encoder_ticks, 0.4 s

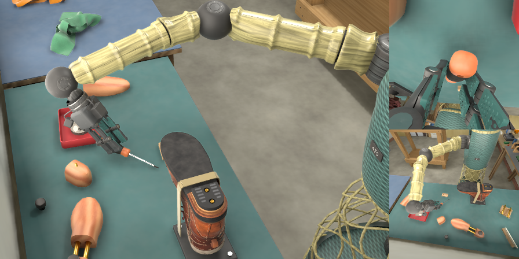R joints 97 32 71 54 -47 -105 -128, 868 -267 63, -51 31 -80, -51 -86 -1, 29. Torso joints 478. Camera 854 807 1078, -15 -72 -68, -98 21 0
3152,2415,2861,2666,1508,859,595,29,478

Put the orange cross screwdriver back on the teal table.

3135,2406,2849,2650,1500,877,574,0,478
